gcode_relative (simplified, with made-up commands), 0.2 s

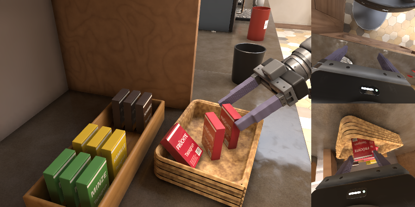R 57 -616 85, 41 -70 -59, 86 51 0, 74. L 389 -30 228, 0 0 -100, 0 100 0, 110. Camera 563 -631 398, -81 -27 -52, -31 95 0

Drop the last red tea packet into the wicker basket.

T1 G91 G1 X-2.5 Y3.4 Z17.4 A0.2 B0.2 C0.0 S73.8
T2 G91 G1 X-0.3 Y-0.4 Z0.1
